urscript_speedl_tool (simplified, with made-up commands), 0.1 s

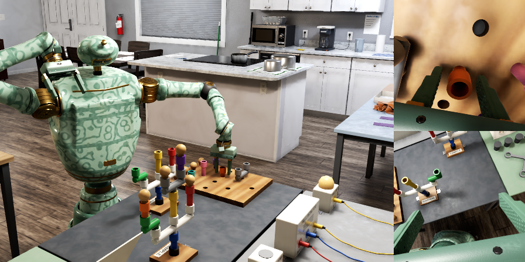R -461 322 1498, 47 78 -40, -65 0 -76, 110. L 125 754 1803, -1 100 0, -92 -1 39, 50. Base. Camera 781, 0 30 95, 100 -1 0

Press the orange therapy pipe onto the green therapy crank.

right: speedl(in_tool([0.000, 0.000, 0.000, 0.00, 0.00, 0.00]), a=5)
right: rq_move(0)
left: speedl(in_tool([0.004, 0.007, 0.000, 0.03, -0.02, 0.00]), a=5)
left: rq_move(232)
set_base([0.000, 0.000, 0.00])
